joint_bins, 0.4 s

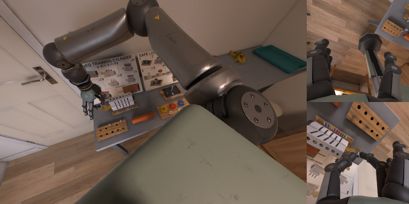R joints 108 11 -112 89 -71 17 59, 544 -29 198, 0 0 -100, -32 95 0, 5, tips 0 -13 144, 23 85 142, 0 10 146, -23 81 144. L joints 160 42 -142 110 -80 44 -131, 454 322 430, 0 0 -100, 0 -100 0, 126, tips 0 76 145, 23 -74 147, 0 -74 147, -23 -74 147. Torso joints 774. Base. Head -41 56. Camera 108 -46 689, 42 -37 -83, -66 -75 0

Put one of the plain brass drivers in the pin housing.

131 144 109 106 134 138 86 0 128 128 128 128 124 130 128 128 128 128 128 128 128 128 128 128 128 128 128 255 128 128 128 128 128 128 128 128 128 128 128 128 128 128 128 128 128 128
